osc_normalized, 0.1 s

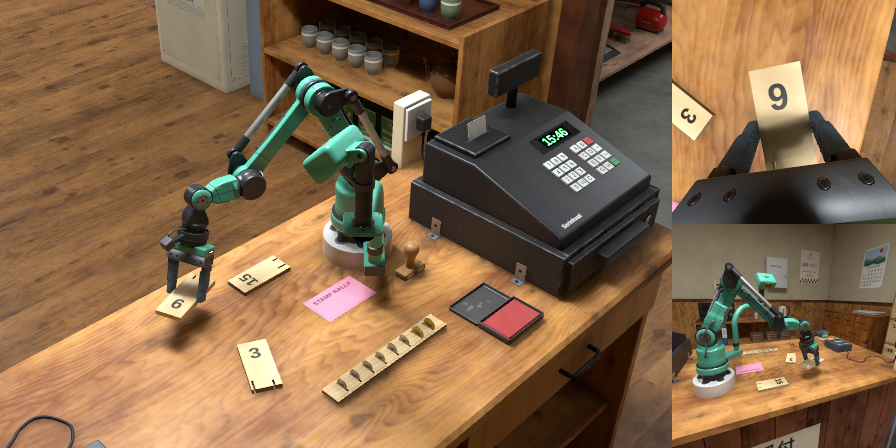R 318 234 75, 15 33 -93, 92 -40 1, 53. Camera 38 1526 1123, 0 -82 -57, -100 -1 0

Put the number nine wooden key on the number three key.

[-0.131, 0.108, 0.000, 0.000, 0.009, 0.172, -0.13]
